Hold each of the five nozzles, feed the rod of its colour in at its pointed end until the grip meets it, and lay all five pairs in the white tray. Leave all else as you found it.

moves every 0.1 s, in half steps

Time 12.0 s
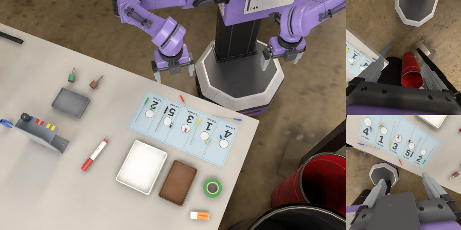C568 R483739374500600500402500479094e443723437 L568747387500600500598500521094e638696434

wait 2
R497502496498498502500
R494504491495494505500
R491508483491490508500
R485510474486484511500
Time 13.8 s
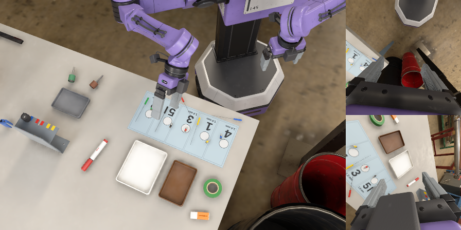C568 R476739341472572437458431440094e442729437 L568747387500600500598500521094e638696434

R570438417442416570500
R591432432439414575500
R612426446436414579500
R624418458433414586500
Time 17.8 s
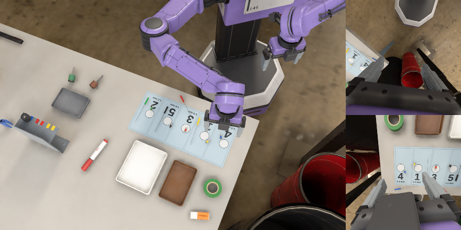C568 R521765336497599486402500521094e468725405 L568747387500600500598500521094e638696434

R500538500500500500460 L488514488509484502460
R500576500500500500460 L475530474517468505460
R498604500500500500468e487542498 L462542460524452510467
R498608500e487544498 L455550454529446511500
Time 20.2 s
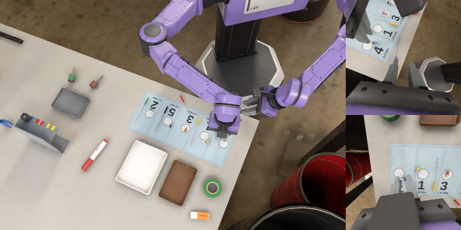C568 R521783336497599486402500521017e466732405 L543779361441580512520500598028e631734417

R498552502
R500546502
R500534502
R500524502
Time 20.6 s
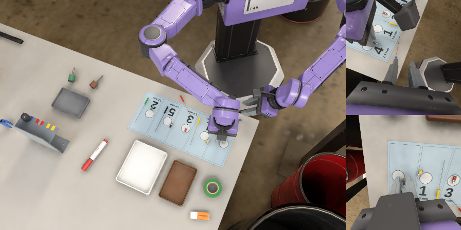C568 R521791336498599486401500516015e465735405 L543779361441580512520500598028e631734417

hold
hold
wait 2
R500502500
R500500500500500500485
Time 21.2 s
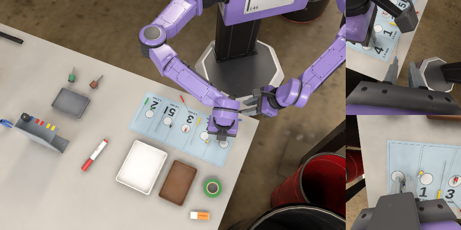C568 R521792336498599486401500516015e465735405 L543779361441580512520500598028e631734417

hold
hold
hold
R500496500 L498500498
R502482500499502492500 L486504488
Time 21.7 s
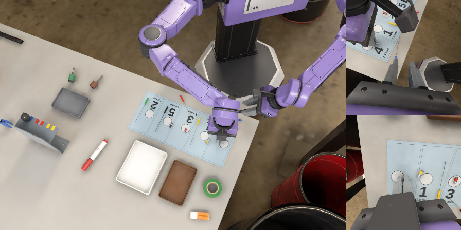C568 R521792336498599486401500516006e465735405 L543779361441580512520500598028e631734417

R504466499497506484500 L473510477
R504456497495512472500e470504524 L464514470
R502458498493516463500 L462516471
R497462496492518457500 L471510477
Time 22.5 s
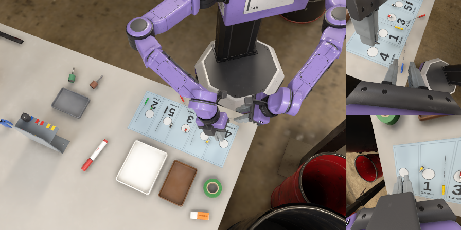C568 R520781335531592476412537530006e454737415 L536782356441580512520500598028e617737417

R484470493484518456500
R484472493482518461500
R487476494485514466500
R491484496490510478500
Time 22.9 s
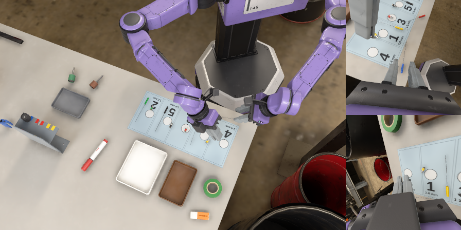C568 R518777334546582465425557533006e448739423 L536782356441580512520500598028e617737417

hold
hold
hold
hold
L500522502500500500486
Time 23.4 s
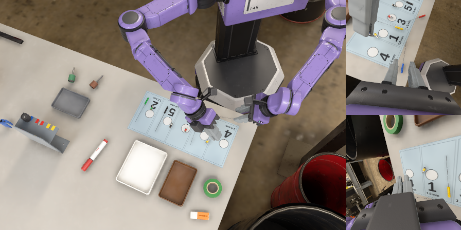C568 R517776334548579463427560533006e446740425 L536782356441580512520500598028e617737417

L501542504
L501552504
R500500500 L500546502
L500532502
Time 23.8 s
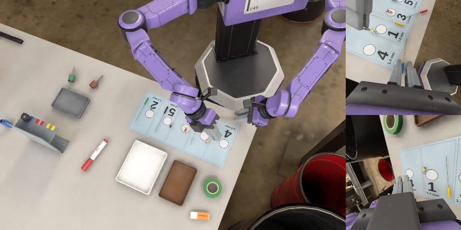C568 R517776334548579463427560533006e446740425 L536788356441580512520500598014e618740417

L500520500
hold
hold
hold
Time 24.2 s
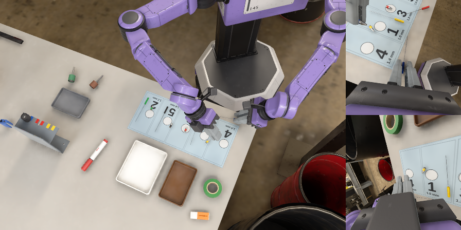C568 R517776334548579463427560533006e446740425 L536790356441580512520500598014e618741417

hold
L500500502500500500486
hold
hold
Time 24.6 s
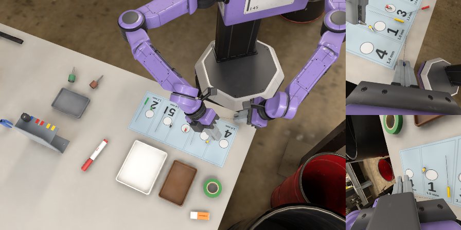C568 R517776334548579463427560533006e446740425 L536790356441580512520500598005e618741417

hold
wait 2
R515492501 L500482500506488499500
R529484501 L502464500511474496500
R539478501 L503454504519456494500
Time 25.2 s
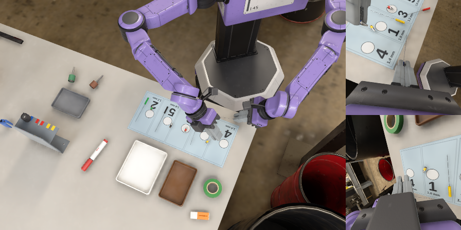C568 R518776334548579463427560533006e447740425 L536789356441580511516498599005e619740417

R541476500 L503454507528442495500
R529482501 L505460513532434498500e555460500
L503464516533430502500
L504468520534430506500
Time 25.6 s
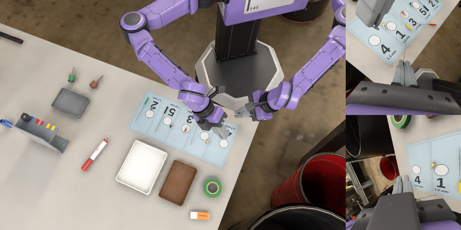C568 R523773334548579463427560533006e448739422 L537782357440580504485484597005e626734417

R502498500 L504470522532428508500
L504468524533428512500
L504468524532428516500
L504468522528428521500
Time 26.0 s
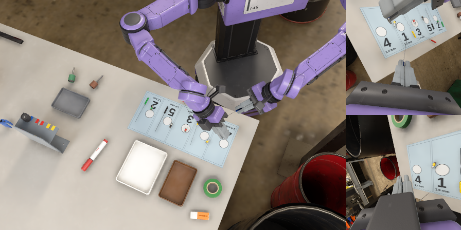C568 R524773334548579463427560533006e449738422 L537778360437578495455469584005e636730418

L504470520525428524500
L503468516523428526500
L500468508519430527500
L495474497515436528500e514440522
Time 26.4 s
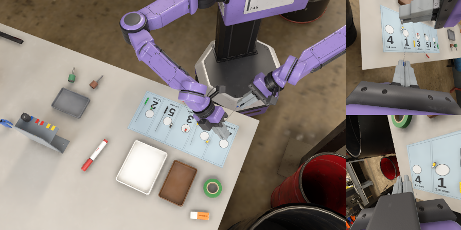C568 R524773334548579463427560533006e449738422 L538773363433571478431451554005e644724420

L493484487511446524500
L495492487507464517500
hold
hold
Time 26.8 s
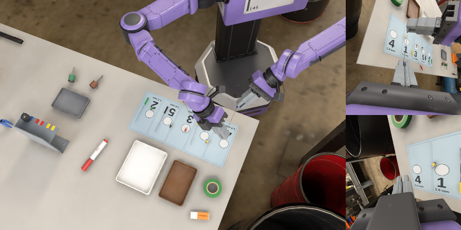C568 R523773334548579463427560533006e449739422 L537771361432565466427442535005e644717423

hold
L500500500500498500500
hold
hold
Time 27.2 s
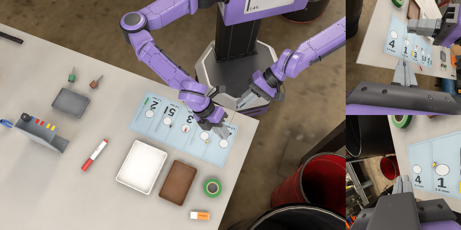C568 R524773334548579463427560533006e449739422 L537771361432565465426441534005e644716423

hold
L499498496
L499498492
hold
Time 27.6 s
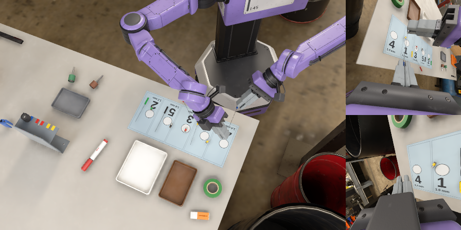C568 R524773334548579463427560533006e449739422 L537771360432565465426441534005e643716423

L497498493
L497498493
L497498493
hold
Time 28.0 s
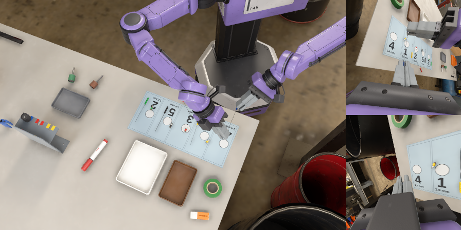C568 R524773334548579463427560533006e449739422 L536771359432565465426441534005e643717422

hold
hold
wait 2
R500500500500500500509 L500500498500500500509
L497500494
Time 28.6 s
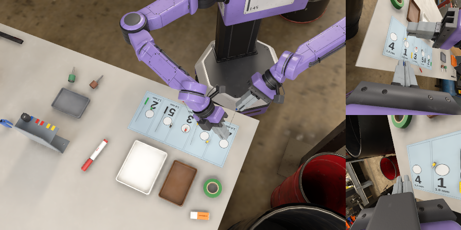C568 R524773334548579463427560533006e449739422 L536771359432565465426441534005e643717422

L496500491
L493500485
L492500481
L490500480
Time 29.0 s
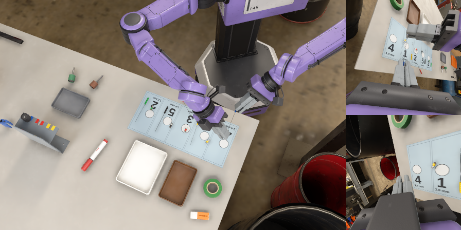C568 R524773334548579463427560533006e449739422 L535771357432565465426441533006e641719421

L489500476
L487500474
L488500470
L486500468
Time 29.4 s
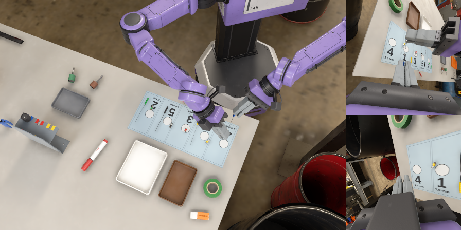C568 R524773334548579463427560533006e449739422 L533771353432565465426441534006e638721420

L486500468
L486500468
L485498466
L485500466
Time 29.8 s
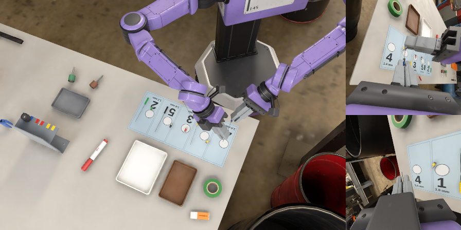C568 R524773334548579463427560533006e449739422 L531771348432565465426441534006e634725419

L486500468
L486500470
L487500474
L490498478
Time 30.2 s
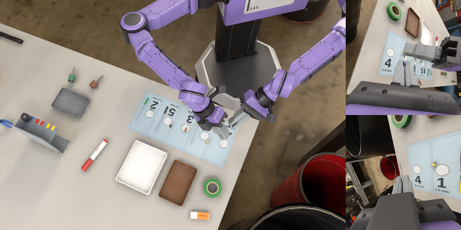C568 R524773334548579463427560533006e449739422 L529771343433565465426441534006e629728418

L492500481
L495500487
L496500491
hold
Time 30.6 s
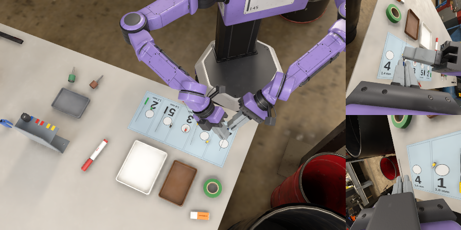C568 R523773333548579463427560533006e449739422 L528771341432565465426441534006e626729418

hold
hold
hold
R502500502500500500490 L500500500500500500517
hold
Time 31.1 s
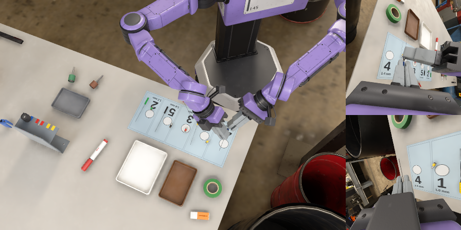C568 R524773333548579463427560533006e449739422 L528771341433565465426441534020e626730417

hold
hold
L511494506497502496500
L532484516496506489500
R481502497503500504500 L552482529492510479500
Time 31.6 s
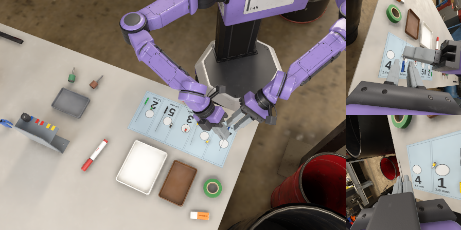C568 R524773333548579463427560533006e449739422 L530770342434566465425444535023e627729418

R447506490506500511500 L564492539490516469500
R409512483510500519500e497502505 L569510544487520464500
R379518476511500524500e498506500 L569524544484522460500
R365522475513500528500 L569532544480522459500
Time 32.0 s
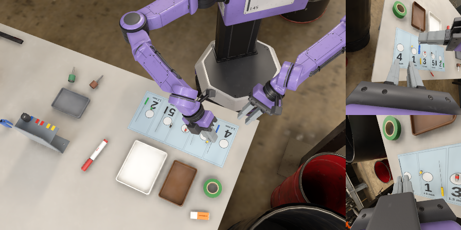C568 R511774331541585466422552536006e448739422 L540771348443575466420461546023e635721420

R358522472514500530500 L567534544476522460500
R356522472514500532500 L567534544474524460500
R354520473514500532500 L567534544472524462500
R354520473514500532500 L564532539471522467500e528448531
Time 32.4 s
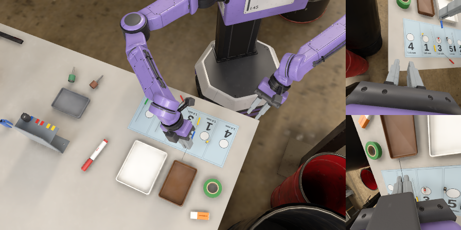C568 R489778327528592473415537539006e449738421 L550776354454580461421484559023e641714423

R352520473514500532500 L557530534472520473500
R354520473514500532500 L544522526478514480500
R352518471512500532500
R352518471512500532500 L512506508495504493500
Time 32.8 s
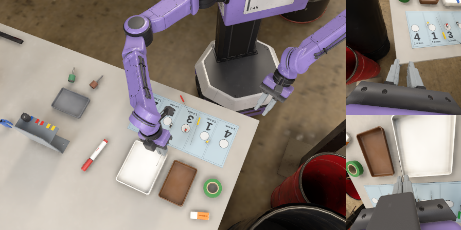C568 R467781323513597480411520540006e452738417 L556779358459579455425499566023e644707427

R352518471512500532500
R361516474512500530500
R375514477510500529500e555500445
R405510483506500523500e547502457
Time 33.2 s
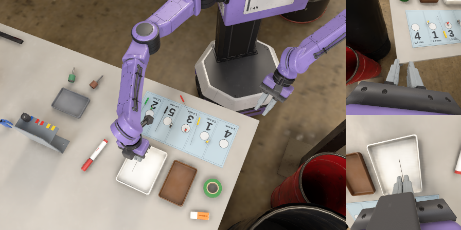C568 R447783319499599486409505541006e459736410 L556779358460580455425500566023e644707427

R443506488e533506469
R473502495501500508500
hold
hold
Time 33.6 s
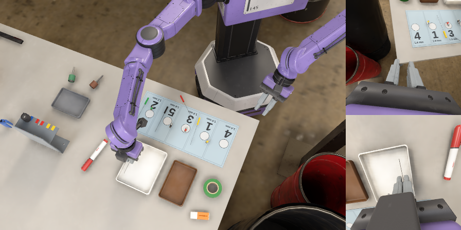C568 R442784318494599487409500541006e463737406 L556779358460580455425500566023e644707427

R500500500
hold
R500510500
R498528502
R497540505
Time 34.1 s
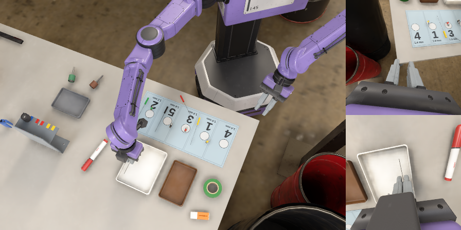C568 R442786318494599487409500541006e463737406 L556779358460580455425500566023e644707427

R497540505
R496530503
R500518502
R500510500500500500510
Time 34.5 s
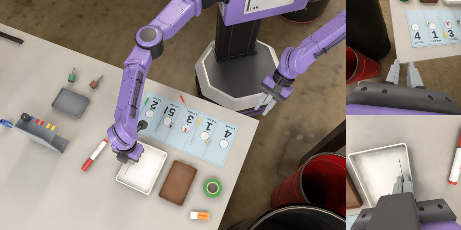C568 R441791318494599487409500541006e462739407 L556779358460580455425500566023e644707427

R500504500500500500505
hold
hold
R507480503 L504500499
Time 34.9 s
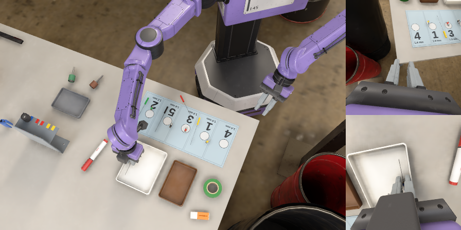C568 R441791318494599487409500541011e462739407 L556779358460580455425500566023e644707427

R516448509502498500500 L508500499
R541430523504498499500 L509500496
R574438545506496497500
R606462565507496497500
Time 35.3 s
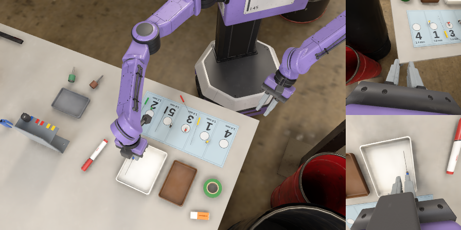C568 R448782322495599489408500540011e459736410 L557780358460580455425500566023e645707427

R625486578509496496500e445500561
R634500584509496496517e453508554
R636504584509496496500
R638506586509496496500
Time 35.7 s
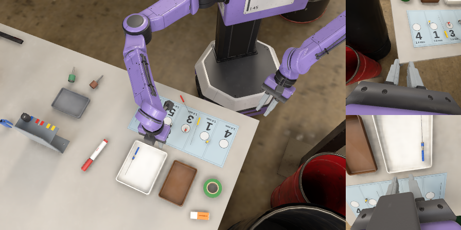C568 R467782333496600492407500538028e451737418 L557780358460580455425500566023e645707427

R638506586509494496500
R638508586511494496500
R638508586511494496500
R631508581511496496500e503500495
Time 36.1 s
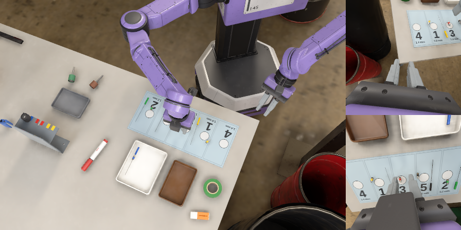C568 R487783346498600497406499535028e449736421 L557780358460580455425500566023e645707427

R620506573509496496500
R592504558
R558504536
hold
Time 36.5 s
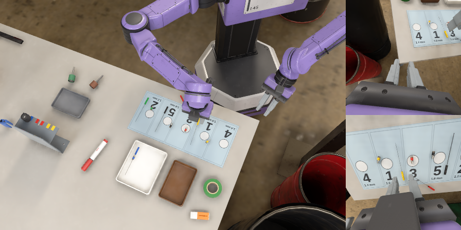C568 R501783354499600500406499534028e450736420 L558780358460580455425500566023e645707427

R511502506502500498500
hold
hold
hold
R498522502500500500487
